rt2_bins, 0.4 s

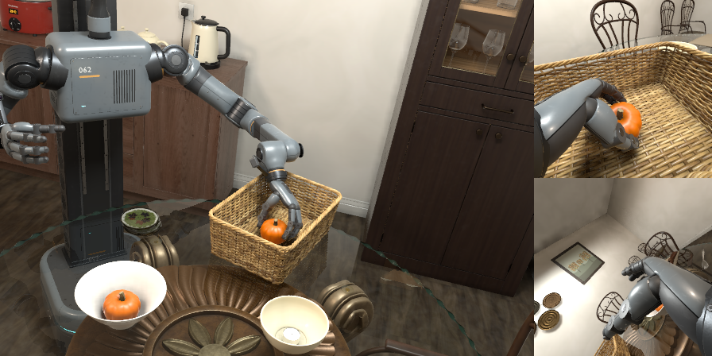R 477 -239 312, 50 86 11, 85 -51 12, 96, tips 17 -13 122, 29 106 124, 6 107 125, -18 107 121. L 673 291 44, 24 -46 -86, -89 -46 0, 70, tips 17 -2 124, 27 -86 125, 6 -91 124, -16 -85 121. Camera 1630 -448 866, -71 51 -48, 52 84 12

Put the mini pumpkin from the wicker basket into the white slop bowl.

0 128 128 128 128 128 128 0 128 128 128 128 128 128 128 128 128 128 128 128 128 129 134 128 128 128 110 128 128 128 128 128 128 128 128 128 128 128 128
